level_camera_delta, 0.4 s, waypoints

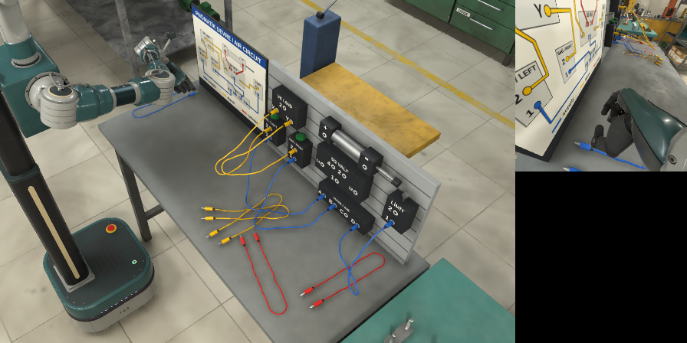R -261 1201 1540, 42 86 28, 57 -1 -82, 10, tips 17 29 106, 18 65 107, 7 43 74, -10 41 66, -22 39 60. Base. Camera 1277, 0 74 67, 100 0 0

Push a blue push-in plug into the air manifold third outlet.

R478548534501499499499t500500500i500500500m500500500l500500500 B500500500
